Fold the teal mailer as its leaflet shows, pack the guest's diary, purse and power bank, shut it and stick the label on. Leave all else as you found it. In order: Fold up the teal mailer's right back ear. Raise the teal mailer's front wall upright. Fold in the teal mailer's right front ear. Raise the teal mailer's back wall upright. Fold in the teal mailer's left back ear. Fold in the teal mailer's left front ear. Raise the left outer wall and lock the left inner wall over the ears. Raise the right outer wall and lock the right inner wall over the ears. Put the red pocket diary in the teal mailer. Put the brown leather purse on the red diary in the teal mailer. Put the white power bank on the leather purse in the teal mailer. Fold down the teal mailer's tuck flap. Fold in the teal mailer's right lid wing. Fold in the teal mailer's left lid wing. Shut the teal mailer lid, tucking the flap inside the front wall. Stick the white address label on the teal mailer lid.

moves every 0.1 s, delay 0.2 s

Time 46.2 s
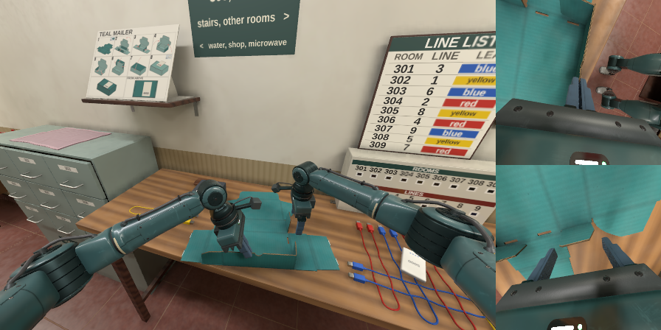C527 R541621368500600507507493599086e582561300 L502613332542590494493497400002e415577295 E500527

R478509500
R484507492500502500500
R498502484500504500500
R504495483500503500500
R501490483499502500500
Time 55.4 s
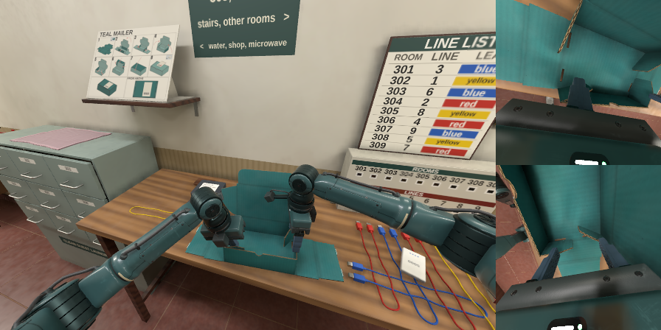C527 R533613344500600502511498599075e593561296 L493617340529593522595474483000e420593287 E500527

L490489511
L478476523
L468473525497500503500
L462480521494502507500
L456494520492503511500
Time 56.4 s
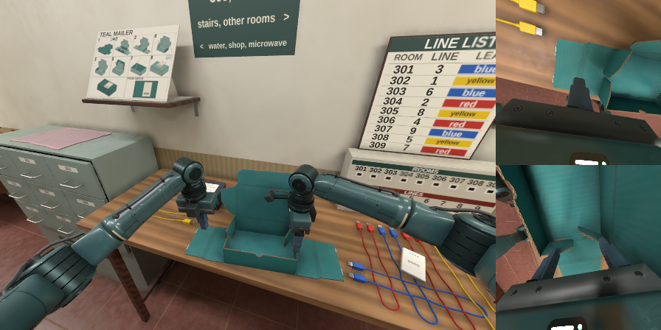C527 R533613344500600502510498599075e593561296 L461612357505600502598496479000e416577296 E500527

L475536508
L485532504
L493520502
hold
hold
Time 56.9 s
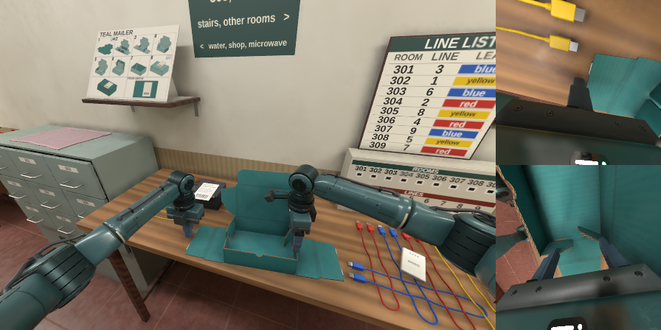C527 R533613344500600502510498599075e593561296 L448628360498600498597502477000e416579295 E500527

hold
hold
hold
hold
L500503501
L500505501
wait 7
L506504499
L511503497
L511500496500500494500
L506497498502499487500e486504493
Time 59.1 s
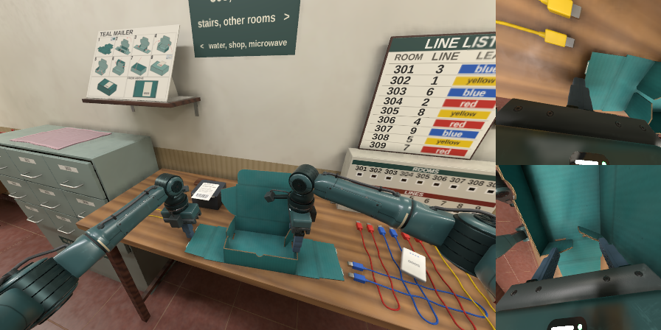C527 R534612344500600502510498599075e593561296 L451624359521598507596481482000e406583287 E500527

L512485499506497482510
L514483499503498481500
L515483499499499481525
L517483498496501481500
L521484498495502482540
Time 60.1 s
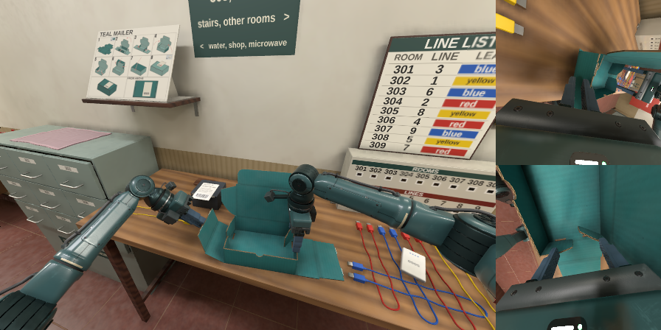C527 R533612344500600502510498599075e593561296 L467608357574566509567427488022e407591282 E500527

L528510497499500498540
L516508498500500500536
L506504500
hold
hold
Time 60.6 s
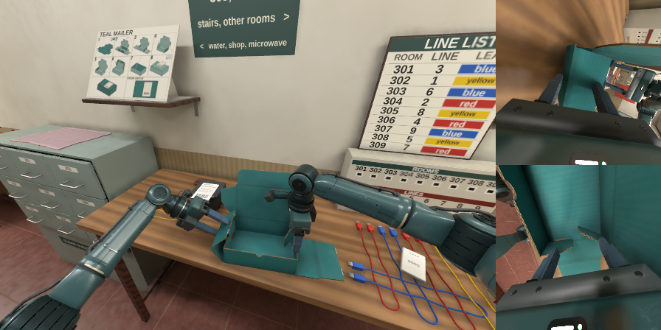C527 R533612344500600502510498599075e593561296 L479611355580560506561421490067e412594282 E500527

hold
hold
hold
L523505497501499502496
L542508494502498504483
L534509495504497509500
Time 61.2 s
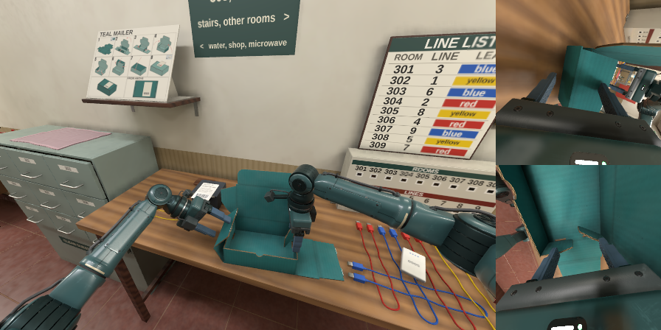C527 R533612344500600502510498599075e593561296 L480611355579561506561421490080e414595282 E500527

L512507499506496513500
L505506500507497514500
L504506500507497514489
L503507500507496513500
L504505500507497512500
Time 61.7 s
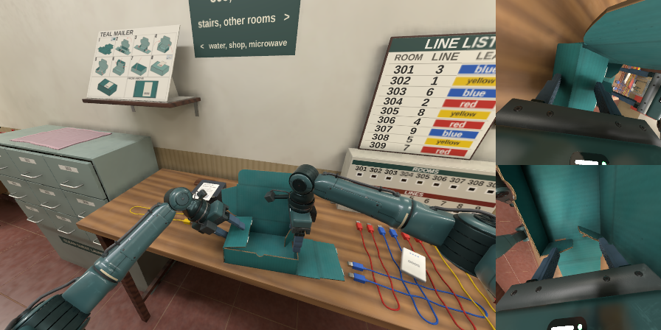C527 R534612344500600502511498599075e593561296 L491613353564574518577437486060e415595283 E500527

L504505500507498512500
L503505500507498513492
L501506501507498512500
L503505501506499511500e502496505
L502506501506499511500
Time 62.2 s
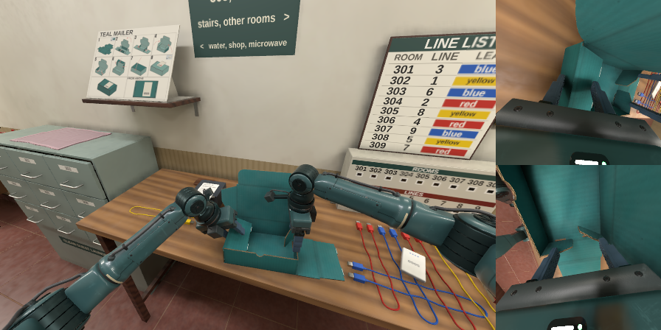C527 R534612344500600502511498599075e593561296 L490615353542584533591461484046e416593285 E500527

L501507501506499511490
L498510501508499512500
L499512501509499512490
L498514501508499511500
L498513501508500510490
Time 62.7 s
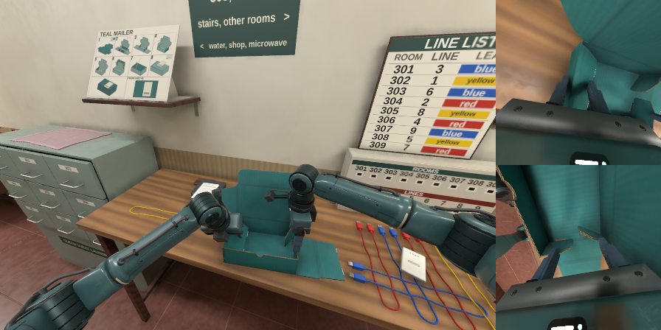C527 R534612344500600502511498599075e593561296 L489617353522586547597484483033e417592287 E500527

L491509502506501508490
L487507503504501506490
L486507503502500505490
L487507503501499505490
L489507503500498505490
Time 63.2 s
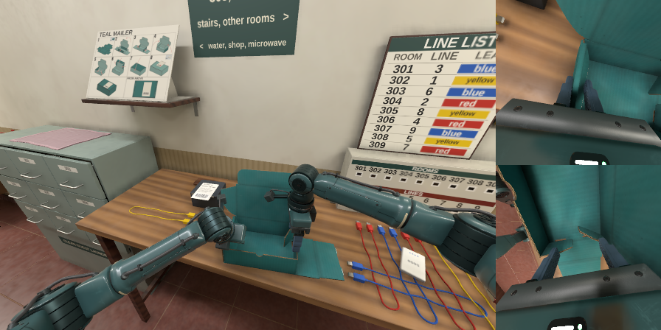C527 R533612344500600502511498599075e593561296 L487619353513581558598498481021e416592286 E500527

L491508503500498505491
L491508503500499506491
L491508503499499506492
L492509503499499505493
L493509503499499505494
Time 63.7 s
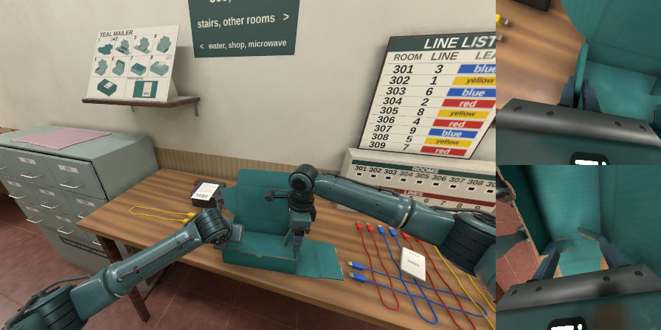C527 R533612344500600502511498599075e593561296 L486618353513580558598498482013e415592286 E500527

L494509502499499504495
hold
L495509502499499503506
hold
hold
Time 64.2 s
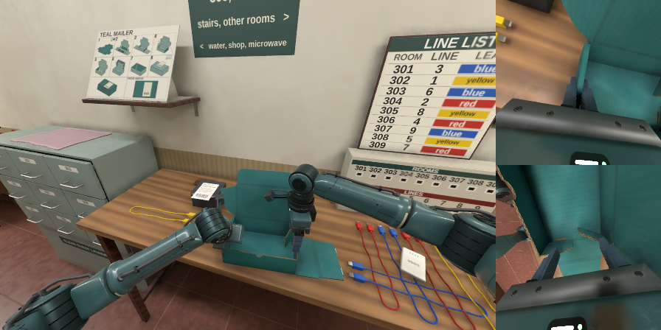C527 R533612344500600502511498599075e593561296 L486618354511580559598499482009e416592286 E500527

hold
L498502503
L501503510504500499500
L505504518509500498500
L503506516509500500500
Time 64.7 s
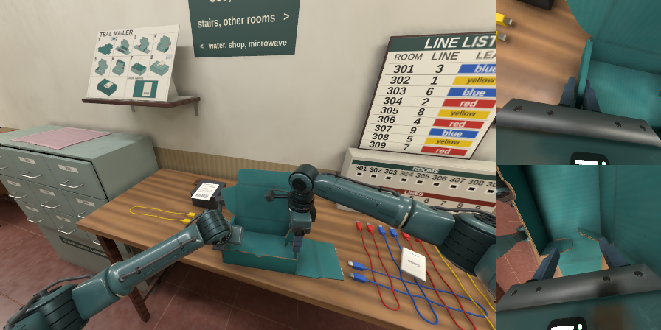C527 R533612344500600502511498599075e593561296 L485620354509580559598501483015e416593285 E500527

L499508509505500504500
L497512503501500504500
L497517502
L497523501
L497528501
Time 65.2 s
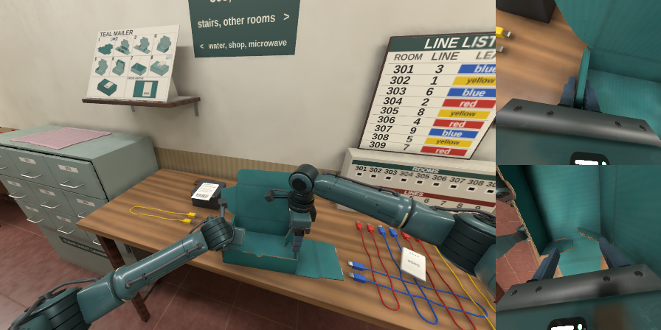C527 R533612344500600502511498599075e593561296 L486622359509574567598505482015e417594285 E500527

L497530502e499505495
L497529502
hold
hold
hold
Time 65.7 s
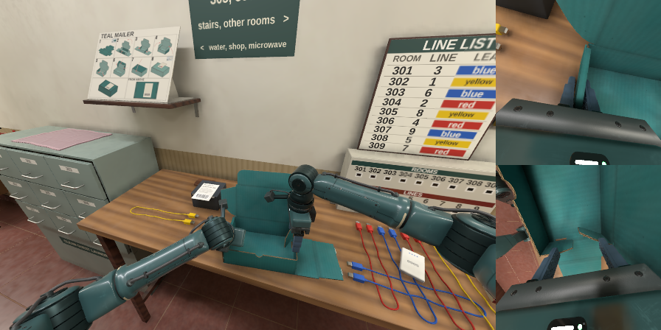C527 R533613344500600501511499599074e593561297 L486624359508576564598504482015e417594286 E500527

R502495496498502500505 L500514503503499498500
R504480492498506500500 L503503503503499495500
R506477493500511500500 L503500503
R509487493500515499500 L501501503
R511495492500518500500
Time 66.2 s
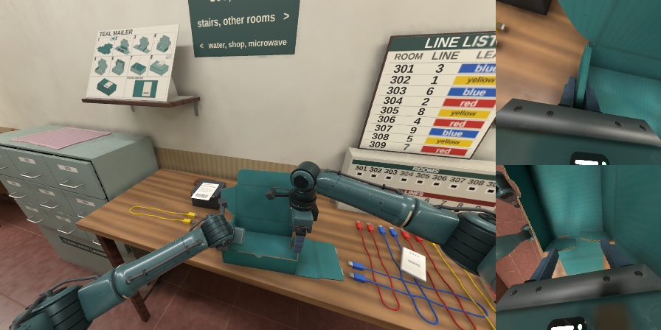C527 R534607341500600500517500599079e595558295 L487623358511577563598500483015e417593285 E500527

R511497492500518500500 L500503501502500499485
R512497493500518500500 L500504501
R512498494500518500500 L499504501
R512499494499518500500 L493504502
R513501495499518499460 L487504503
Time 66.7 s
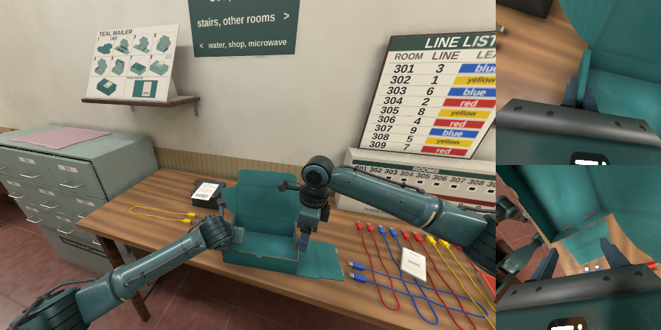C527 R541604337500600500548500588079e601558291 L487623358512575565598499482009e417594284 E500527

R514504497500518499460 L484504503
R516507498500518500460e511500491 L485504503
R517509499500518500460 L490506502
R518509500500518499460 L495508501
R517509501500517500460 L497508500
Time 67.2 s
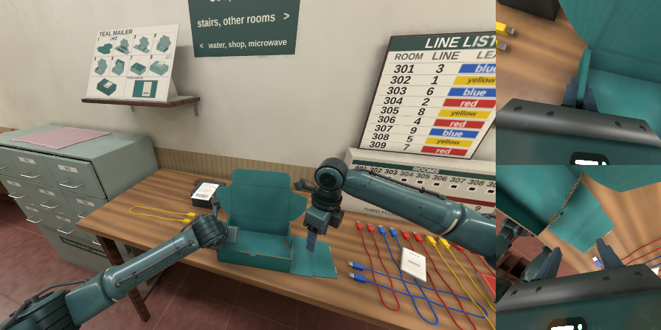C527 R548605335501600499575500566057e607559286 L481623360512575565599499483009e412593283 E500527

R517509501500517500460
R518510501499518499466
R517510501500518499500
R516511502500518500500
R514512502500518500500
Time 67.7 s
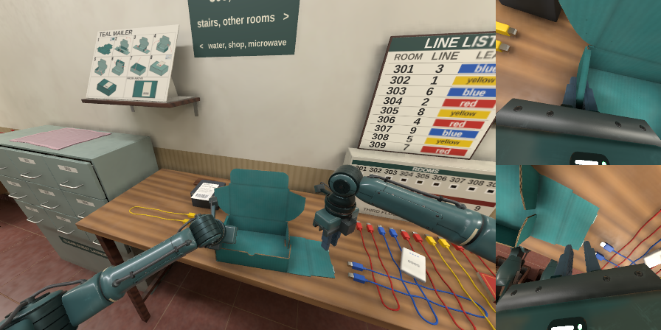C527 R558610335502600498593499538012e611561282 L481623360512575565599499483009e412593283 E500527

R512515503500518500500
R510517503500518499500
R508519504500518499500
R506521504500517500500
R504524503500512500500
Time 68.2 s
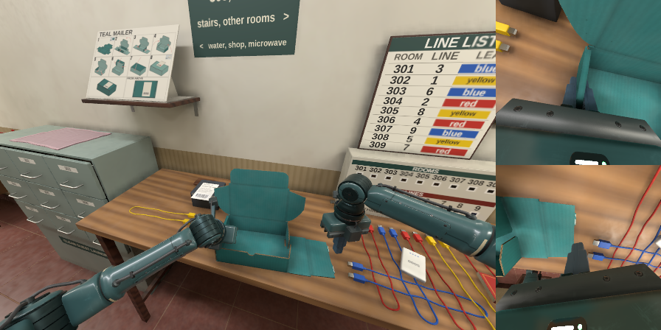C527 R565618336502600498600498504000e612564279 L481623360512575565599499483009e412593283 E500527

R503526502500506500500e499506499
R501517501
R500506500
hold
hold
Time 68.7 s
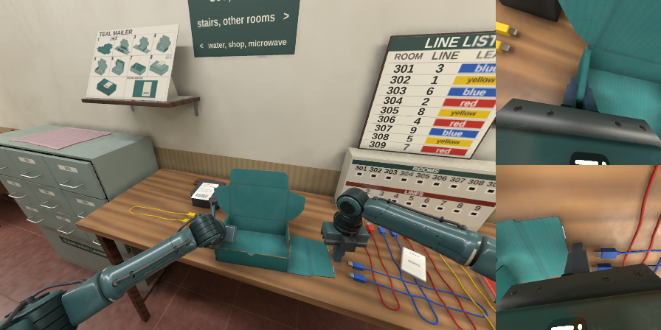C527 R567627337501600497599499489000e612566279 L481623360512575565599499483009e412593283 E500527

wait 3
R494502503
R489501505500500500500
R489499504503500505500
R494495502506501511500
R497491500510502513500
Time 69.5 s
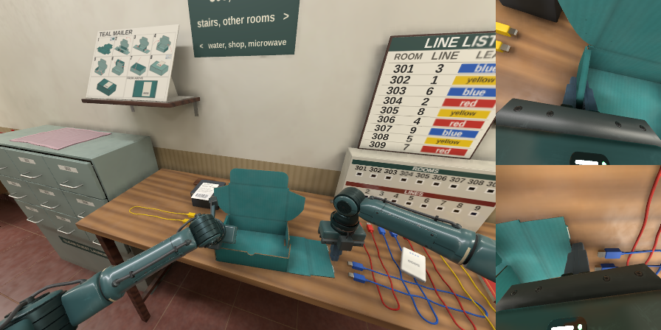C527 R564627338499600499599501488000e612567279 L481623360512575565599499483009e412593283 E500527

R496490500512503513500
R495489501513504512500
R493487501514505512500
R491485502514504513500
R489483502512503514510
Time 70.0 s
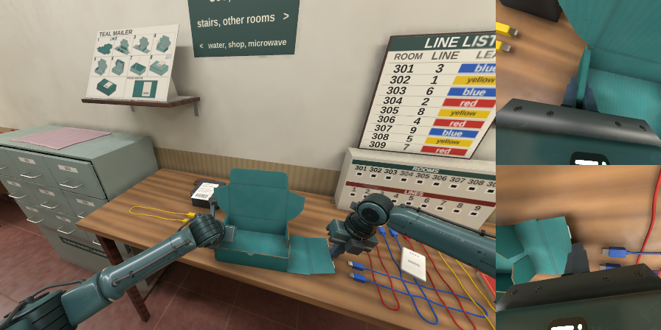C527 R563622338477595522595526484000e621565266 L481623360512575565598499483009e412593283 E500527

R488482502508502516500
R487482502505501518525
R483483502503499519500
R480484503501498519530
R477487505500497519500
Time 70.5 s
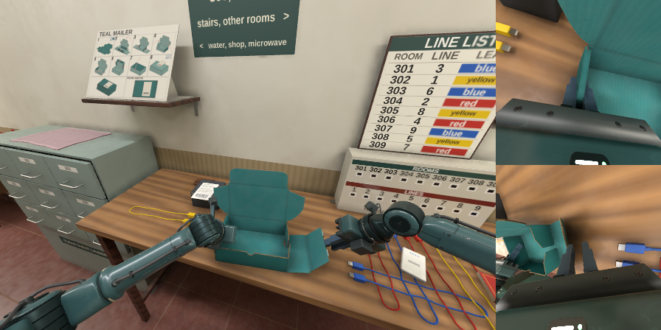C527 R557612339452580536582556486024e626563257 L481623360512575565598500483009e412593283 E500527

R474492507499496518532
R471499507499497515500
R468504507500498512529
R469508506500498506500
R473510505500499502500e489509514
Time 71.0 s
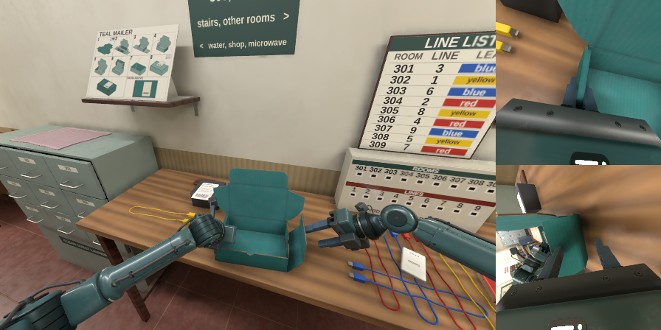C527 R543608342428561533562578489070e623570260 L481623360512575565599499483009e412593283 E500527

R484508503500500500500
hold
R500501501
hold
hold
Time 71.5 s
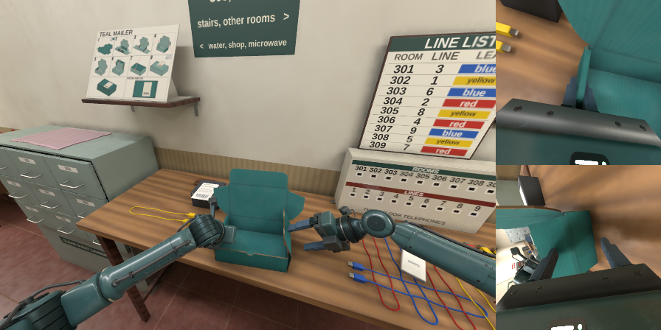C527 R535611343427560532560579490081e620572264 L481623360512575565598499483009e412593283 E500527

hold
hold
R478504504500501498496
R458507507501502495483
R465506506501503491500
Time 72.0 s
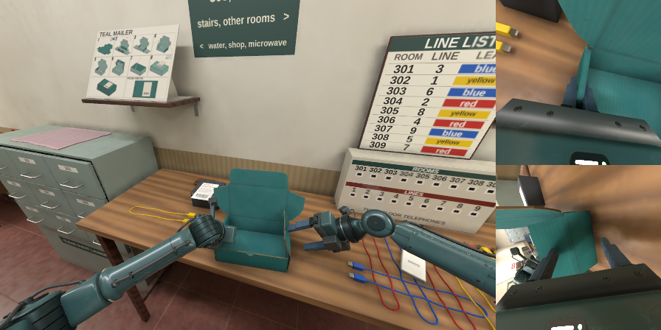C527 R532611344428561533561578490080e618573266 L481623360512575565598499482009e411593283 E500527

R485505502502503487500
R496505500502504485500
R497505500502504484489
R497505501502504484500
R497503501503503486500e489495515
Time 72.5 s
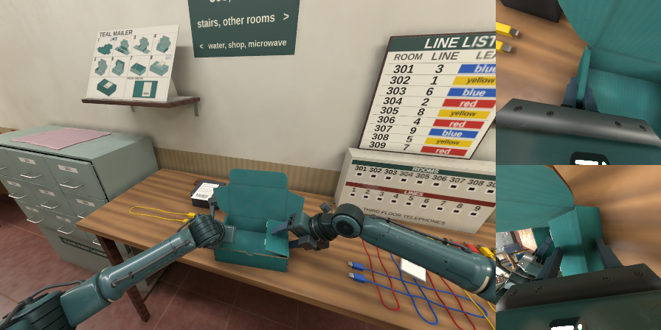C527 R524614345447575539578561487056e612573275 L480623360512575565598499483009e412593283 E500527

R497503501503503486500
R498503501502503486492
R499504501502502486500
R498503501503501487500
R499504501503501487500
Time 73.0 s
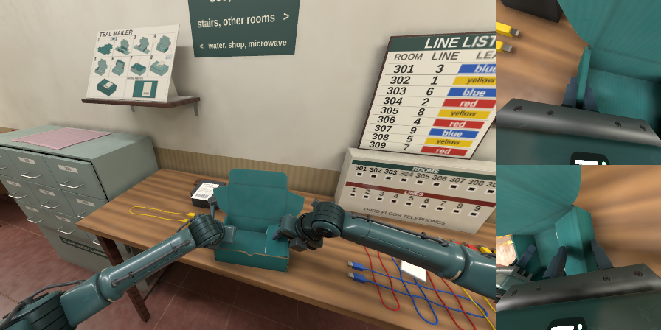C527 R524616345473585545591538484046e606571283 L480623360512575565599500483009e412593283 E500527

R500505500503501487490
R502508500503501486490
R501510500504501486490
R503512500505501486500
R503512499505500488490e489501507
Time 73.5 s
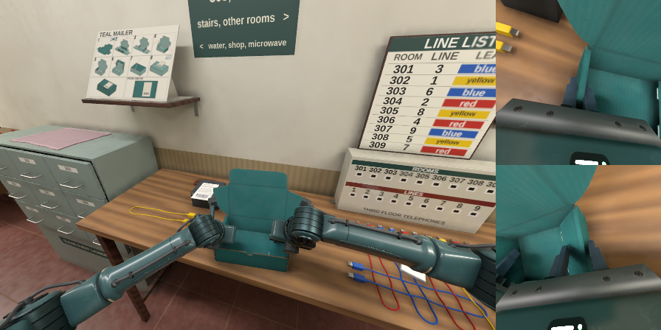C527 R526618345497585552598514483029e598571289 L480623360512575565599500483009e412593283 E500527

R509509498503500490490
R512506498502500492490
R513506498500500494490
R512506499499500496490
hold
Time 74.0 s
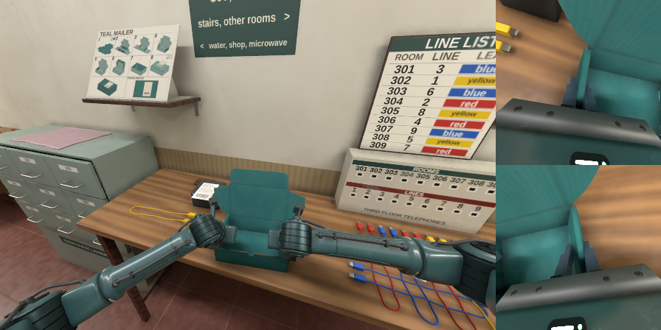C527 R528619344508581558599502484020e597571290 L481623360512575565598499483009e412593283 E500527

hold
hold
hold
R508506500499501494510
R508506500499501494509
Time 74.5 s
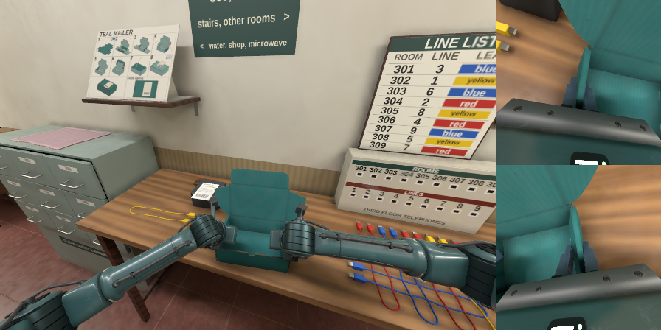C527 R528619344506581559599503484019e598571290 L482623360512575565598499483009e412593283 E500527

hold
hold
R503507501
R499510501499501499500
R500510501498501499492
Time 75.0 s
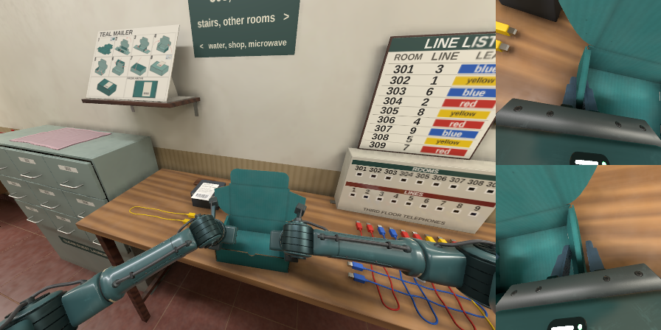C527 R529619344509580559599500484029e597571290 L481623360512575565598499483009e412593283 E500527

R508505500498500496500
R513503499498500494490
R512503499498501496490
R508504500498501497491
R506504501499501497493
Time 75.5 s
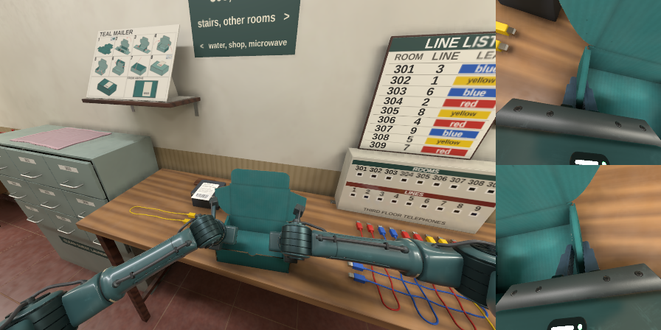C527 R529620344510581558599499485015e597571290 L482623360513575565598499482009e412593283 E500527

R506504501499501497493
R505504500499501497495
R505504500499500497495
hold
hold
